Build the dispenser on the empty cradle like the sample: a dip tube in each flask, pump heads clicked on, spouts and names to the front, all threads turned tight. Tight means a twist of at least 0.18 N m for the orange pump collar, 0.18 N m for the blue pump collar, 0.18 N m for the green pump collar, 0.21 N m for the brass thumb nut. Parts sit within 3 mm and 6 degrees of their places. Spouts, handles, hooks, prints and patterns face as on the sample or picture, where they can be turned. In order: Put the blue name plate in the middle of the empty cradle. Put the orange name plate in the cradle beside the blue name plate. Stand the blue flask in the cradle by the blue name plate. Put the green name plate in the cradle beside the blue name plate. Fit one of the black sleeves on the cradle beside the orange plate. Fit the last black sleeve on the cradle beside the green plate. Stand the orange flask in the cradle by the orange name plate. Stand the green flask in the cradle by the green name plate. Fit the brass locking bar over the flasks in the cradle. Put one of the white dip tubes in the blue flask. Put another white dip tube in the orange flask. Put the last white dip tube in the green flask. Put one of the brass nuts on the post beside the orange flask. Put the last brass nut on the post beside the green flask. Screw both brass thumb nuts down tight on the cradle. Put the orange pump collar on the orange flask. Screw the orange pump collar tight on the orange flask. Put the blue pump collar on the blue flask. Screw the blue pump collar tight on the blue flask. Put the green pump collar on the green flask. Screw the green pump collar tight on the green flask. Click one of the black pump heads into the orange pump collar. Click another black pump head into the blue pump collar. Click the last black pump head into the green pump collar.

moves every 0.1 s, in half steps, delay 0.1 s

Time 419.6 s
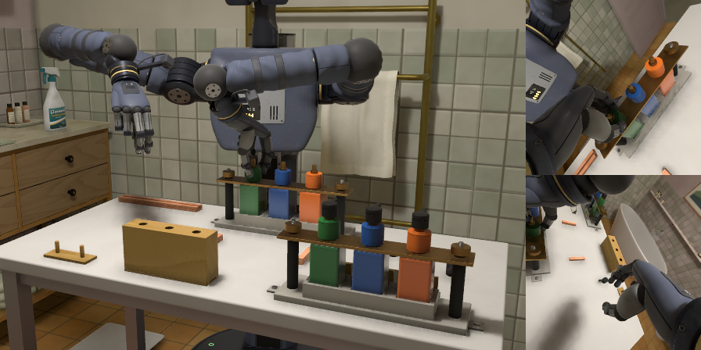C514 R434560559500600500538500408038t515520624i524573625m506574626r490541566l478539560e368508640 L494574565500600500427500432024t523472624i523434624m505433624r490457556l478458551e548516562

Lt486482494m501508497
hold
Lt493487496i500504499m501506498
Lt496495499i500501500m500502499
Lt500501500i500499500m500499500
L499500504500502500500t499502500i500498500m500498500
L499500504500498500500t499503500i500497500m500496500
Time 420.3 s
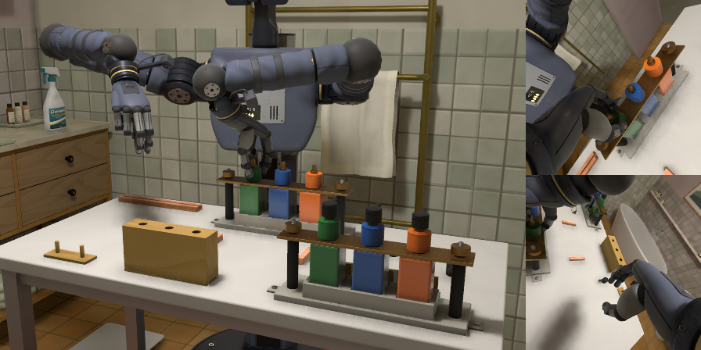C514 R434560559500600500538500408038t515520624i524573625m506574626r490541566l478539560e368508640 L494574566500600500425500433027t524474624i523433625m505432624r490457556l478458551e548516562

L500500503500482500500t498504500i500495500m500495500
L500498500500462500500m500497500e518498500
L500500500500440500500i500499500
L502500501500428500500e542500499
L503500500500434500500t499501500i499500500r500501501l500501501
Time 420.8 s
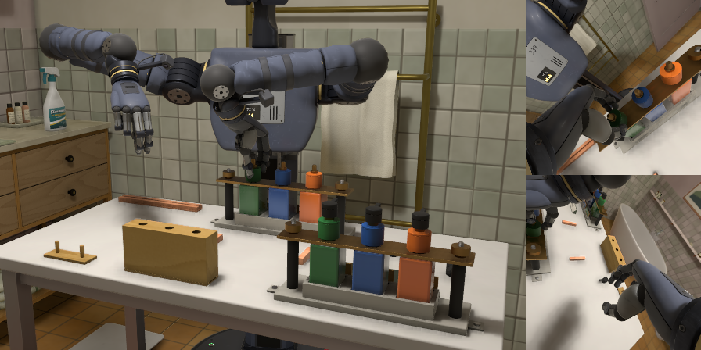C514 R434560559500600500538500407038t515520624i524573625m506574626r490541566l478539560e368508640 L494575566500600500452500412036t522478624i523429625m505427624r490457556l478458551e552516562

L501498498500450500500i500499500
L500500500500472500500t497501500i500498500m500499500r500501502l500501504
L499500502t495502501i501498501m501499501r500501506
Lt495502501
Lt496501500r500501503l501502503
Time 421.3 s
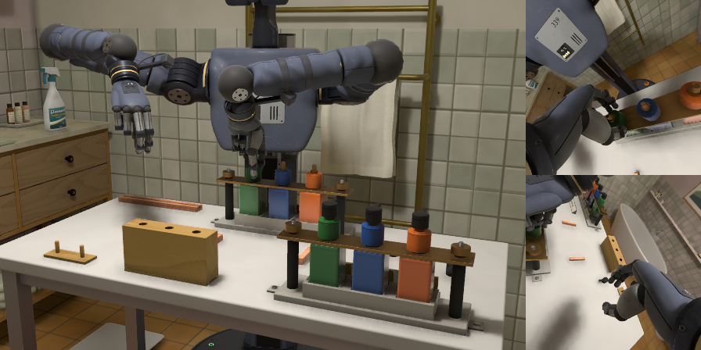C514 R434560559500600500538500408038t515520624i524573625m506574626r490541566l478539560e368508640 L494574566501600500482500402039t519480625i524427625m506426625r490459560l478460555e559516562

Lt497495500i500504500m500504500r500501505l501501505
Lt498493500i500505500m500505500
Li500506500m500505500
Lt500500499i500505500m500505500
Lt500501499i500505500m500505500
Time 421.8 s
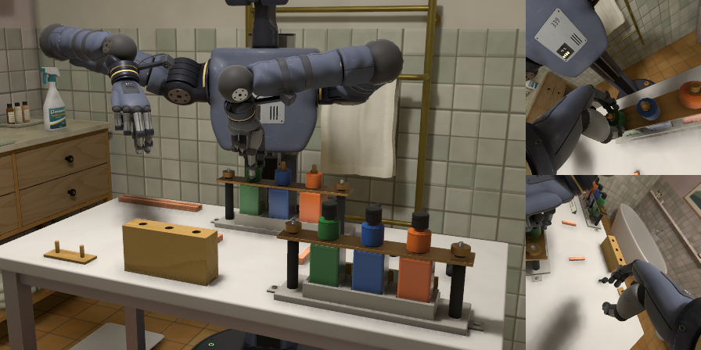C514 R434560559500600500538500408038t515520624i524573625m506574626r490541566l478539560e368508640 L494574566500600500482500402031t515477625i524432626m506431625r490460566l479461560e559516562

Lt500492498i500502499m500502499l500500499
Lt501481496i499505498m500504498r500500498l500500497
Lt502473493i499508497m500507496r500500497
Lt502474493i498510497m499510496
Lt502476493i498511497r500500497l501500498
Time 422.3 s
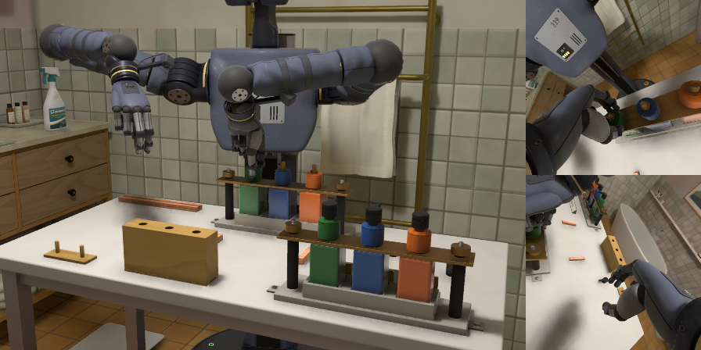C514 R434560559500600500538500408038t515520624i524573625m506574626r490541566l478539560e368508640 L494574566500600500481500402027t515475624i524433625m506432625r491460564l479461557e559516562

Lr500500497l501499498
Lm500511496l501499498
L500498503500502500500r500500497l500500498
L500498503500510500500e496494502
L500500503500518500500r500500497l500500498e486492501
L500498503500526500500
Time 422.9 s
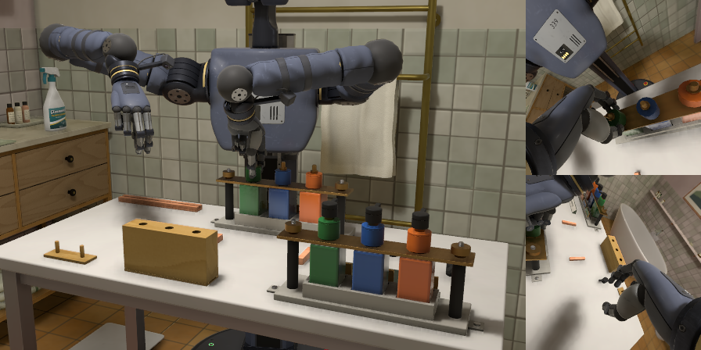C514 R434560559500600500538500408038t515520624i524573625m506574626r490541566l478539560e368508640 L494574566500600500478500402027t516475624i524433625m506432625r491460560l479460554e559516562

L502498501500534500500
L502500501500538500500t499476493m500509497r499499498l500499498
L502500501500538500500
L502498501500536500500t495476493e477494502
L503498500500534500500t492477493r500498499l500499499
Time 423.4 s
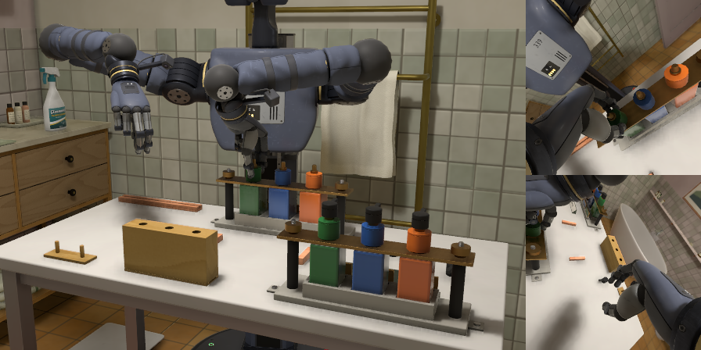C514 R433560559500600500538500407038t515520624i524573625m506574626r490541566l478539560e368508640 L493574566500600500451499413026t521474624i523433625m505434625r490459557l479459552e553516562

L504500501500534500500
L504500501501532498500t488478493
L502500501500526500500
L497500503500522500500t488478492r500499500
hold
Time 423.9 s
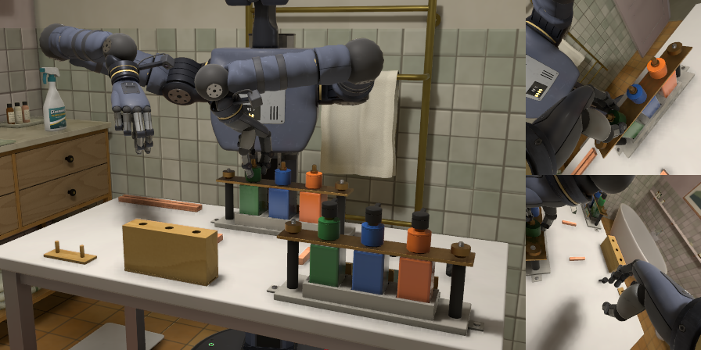C514 R434560559500600500538500408038t515520624i524573625m506574626r490541566l478539560e368508640 L494574565500600500429500430024t522473624i523435625m505434625r490458556l478458551e549516562

L499500504500506500500t486478492m501509496
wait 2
Lt493485496i500506499m501507498
Lt496495499i500502500m500503500
Lt500501500i500499500m500499500
L499500504500498500500t499502500i499498500m500498500e499492502
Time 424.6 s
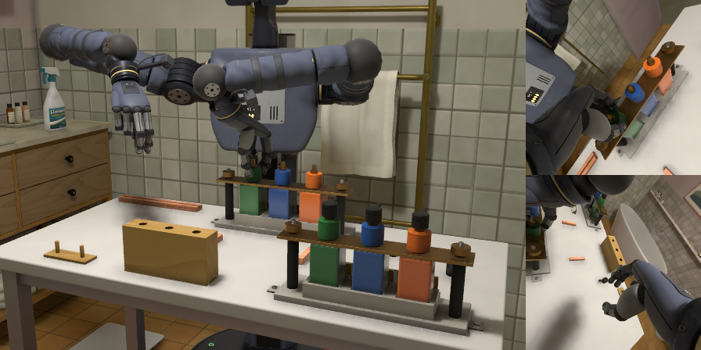C514 R434560559500600500538500408038t515520624i524573625m506574626r490541566l478539560e368508640 L494574565500600500425500433024t523473624i524435625m505433625r490457556l478458551e548516562

L499500502500480500500t498503500i500496500m500496500
L499498502500460500500t498503500i500495500m500495500
L499500502500440500500t495505500i500494500m500495500r500502503l500502504e533502498
L502500501500428500500t493505500i500495500m501496500r500502506l500501503
L503500500500434500500t493503500r500501505l501502506
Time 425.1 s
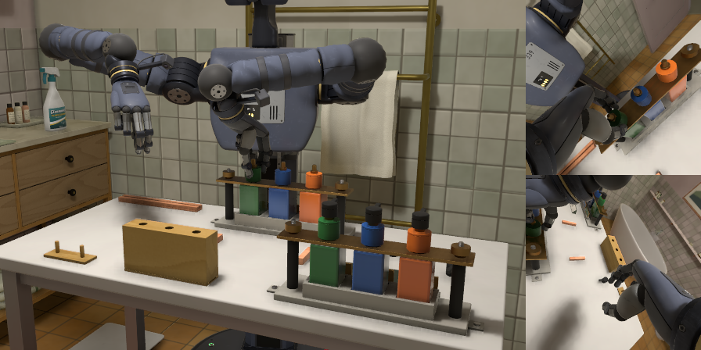C514 R434560559500600500538500407038t515520624i524573625m506574626r490541566l478539560e368508640 L494574566500600500446500416035t522479625i523429625m505428625r490457557l478459551e552516562

L503500500502450501500t496501500r500501503l500501503e537496502
L500500500502474501500r500500502l500500503
L499498502500492500500t500499500r500500502l500500502
Lr500500502
Lr500500502l500500502
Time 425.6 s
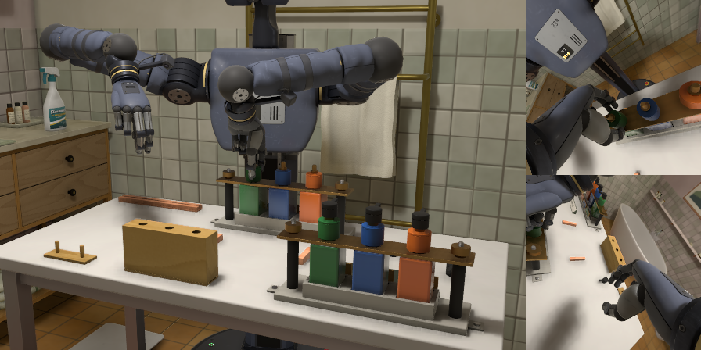C514 R434560559500600500538500408038t515520624i524573625m506574626r490541566l478539560e368508640 L494574566500600500481500402040t515481624i523426625m506426625r490459563l478460557e559515562

L501500498t500495500i500504500m500504500r500501503l501501502
Lt500492500i500508500m501508500
Lt500492499i500503500m500503500r500500501l501500500
Lt501484496i499505499m500505498r500500497l500500498
Lt502475492i499508497m499508496
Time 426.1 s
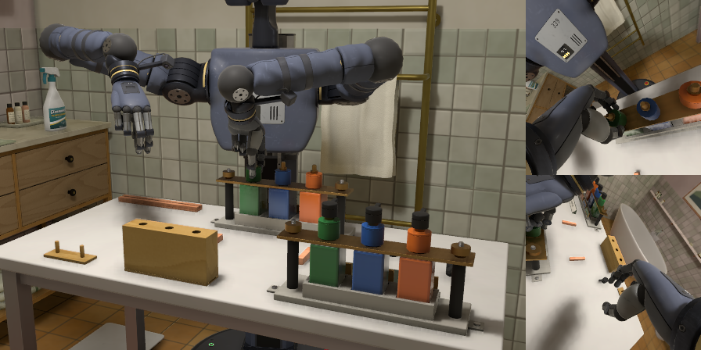C514 R434560559500600500538500408038t515520624i524573625m506574626r490541566l478539560e368508640 L494574566500600500481500402031t515477625i523431625m506431625r490460566l479461560e559515562

Lt502475492i499510497m500510496l501500497
Lt502473491i499513497m500513496r500500497
Ll501499497
Lt501474491r500500497
Lr499500497l500500498
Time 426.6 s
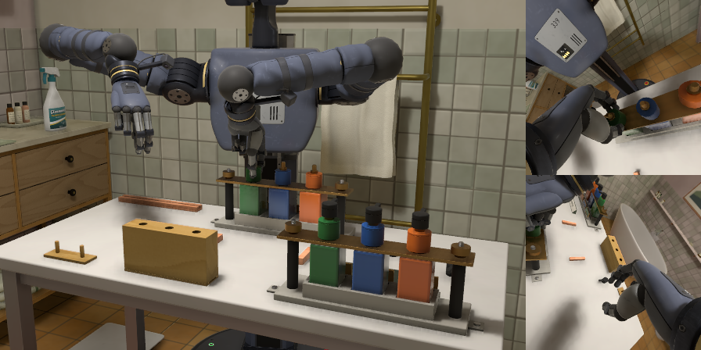C514 R434560559500600500538500408038t515520624i524573625m506574626r490541566l478539560e368508640 L494574566500600500481500402027t516474624i524433625m506432625r491460561l480460555e559515562

L500500503500502500500t501473491l500500498
L500500503500510500500r500499497l500500498
L500500503500518500500
L500500503500528500500r500499498l500499498
L500500503500534500500
L500500503500538500500
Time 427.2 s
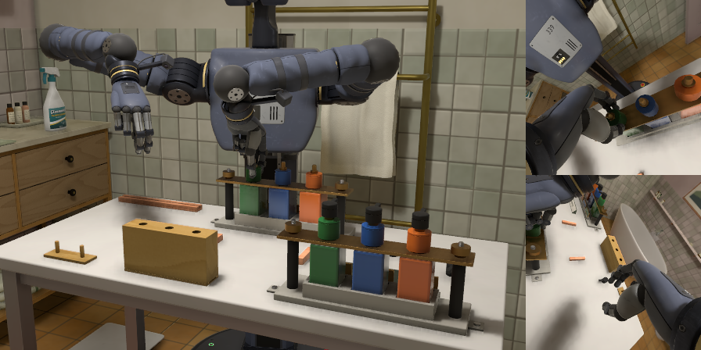C514 R434560559500600500538500408038t515520624i524573625m506574626r490541566l478539560e368508640 L494574566500600500470500405027t518474624i524433625m506433624r491459557l479460552e557516562

L502500501500538500500t496473490m500510496r499498499l500499499e476496501
L503500503500538500500
L504500501500536500500
L504500501498534499500t491474491
L504498501498532499500
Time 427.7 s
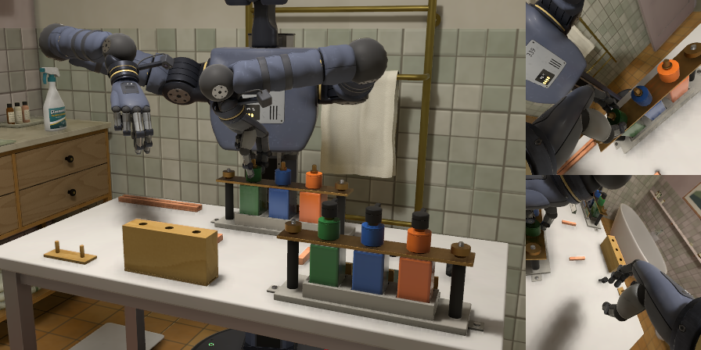C514 R433560559500600500538500408038t515520624i524573625m506574626r490541566l478539560e368508640 L493574566499600500441500419025t523473624i523433625m505434624r490457556l478458551e551516562

L504498501500528500500t487474491i499512496m501508497
L506500499500524500500t486474490e490494502
L502500501
Lt487475490i499509497
L499498504500504500500
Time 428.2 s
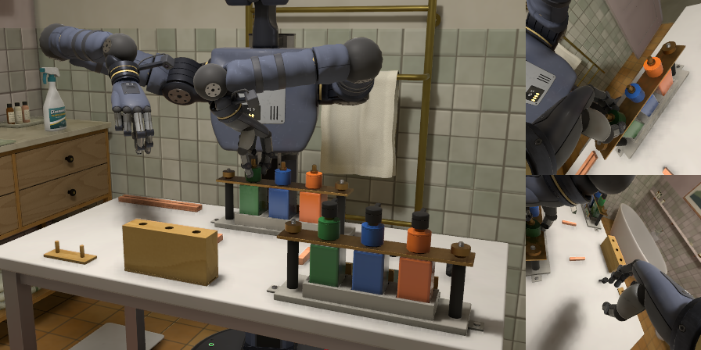C514 R434560559500600500538500408038t515520624i524573625m506574626r490541566l478539560e368508640 L494575565500600500426499433024t522473624i523435624m505433624r490457556l478458551e548515562

Lt486475490m501510496
Lt494482494i499507498m501508497
Lt496494498i500502499m501503499
Lt500501500i500499500m500499500
Lt499502500i500498500m500498500
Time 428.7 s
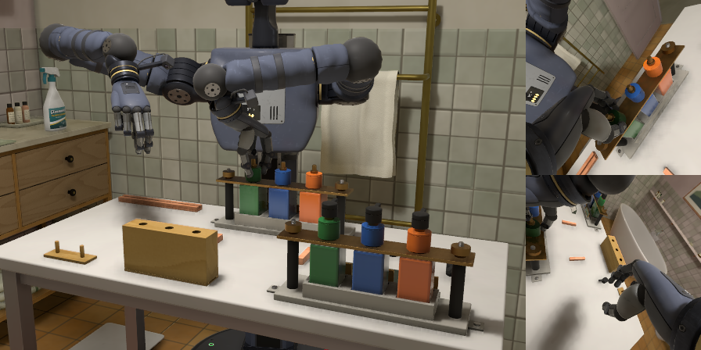C514 R434560559500600500538500408038t515520624i524573625m506574626r490541566l478539560e368508640 L494574565500600500425500433025t523474624i524434624m505433624r490457556l478458551e548515562

Lt499503500i500497500m499496500
Lt498503500i500495500m500496500
Lt495505501i500494501m500496501r500500503l500501504
Lt493505501m501497501r500501504l500501503
Lt491505500r500502507l501502506
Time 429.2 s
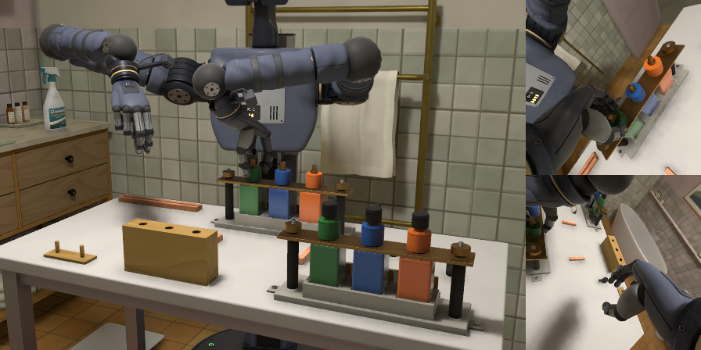C514 R434560559500600500538500408038t515520624i524573625m506574626r490541566l478539560e368508640 L494574566500600500425500434037t520479624i524428625m505428625r490458557l478459553e548515563

Lt495501500m501498500r500501504l500501503
Lt499500500i500499500r500499504l500500503
Lt501499500r500500502l500500502
Lt501499500r500500502
Li500499500
Lr500500501l501500501
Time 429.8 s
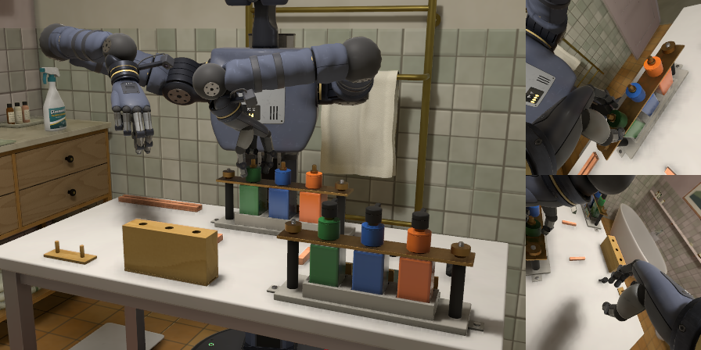C514 R434560559500600500538500408038t515520624i524573625m506574626r490541566l478539560e368508640 L494574566500600500425499434041t515481624i524425625m506425625r490459564l478460558e548515563

Lr500501501
hold
L500496500r500501501l500501501
L500484500
L502468501500498500500
L506448499500492500500
L511436493500482500500e516466508
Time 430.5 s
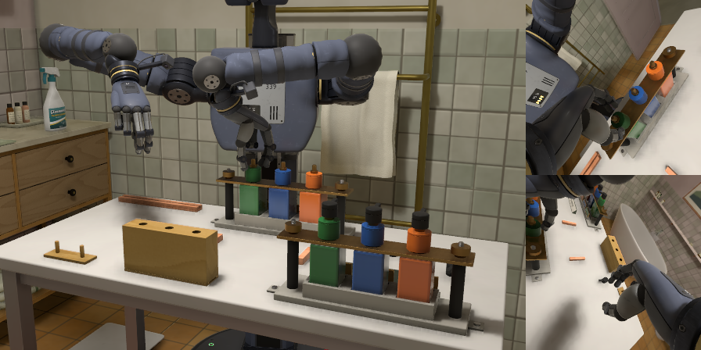C514 R434560559500600500538500408038t515520624i524573625m506574626r490541566l478539560e368508640 L494569566500600500426500433041t515481624i524425625m506425625r490460566l478461560e549514563

L521438486500462500500e534464509
L531448481501446498500e551476508
L537464476500436500500e560486505
L540476476500432500500e569490507
L539486478502430501500e575494509
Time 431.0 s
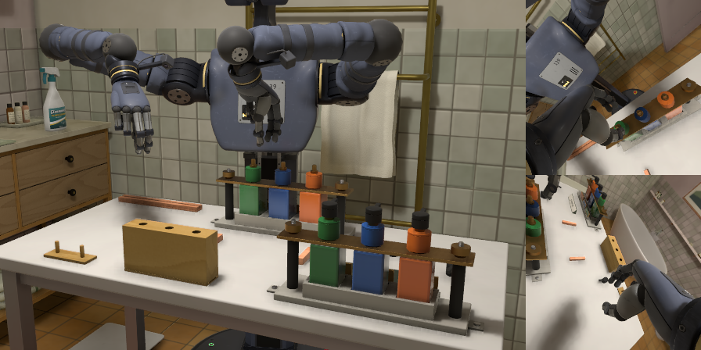C514 R434560559500600500538500408038t515520624i524573625m506574626r490541566l478539560e368508640 L501556561500600499462499407041t515481624i524425625m506425625r490460566l478461560e559506565

L539492478500430500500e575498512
L540496476500430500500e577500516
L539500478500430500500e578500522
L540504476500430500500e579502526
L540506476500430500500e578504530
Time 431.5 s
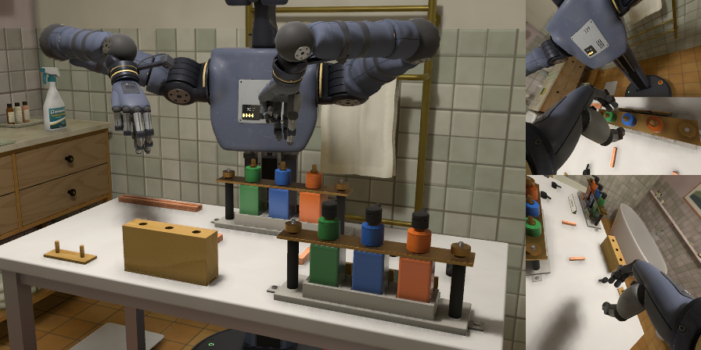C514 R434560559500600500538500408038t515520624i524573625m506574626r490541566l478539560e368508640 L512554555500600500528500404041t515481624i524425625m506425625r490460566l478461560e580506569

L539508478500430500500e577504535
L539510478500430500500e574504539
L539510478499430502500e571504542
L539512478499430502500e567506544
L540514476500430500500e563506546
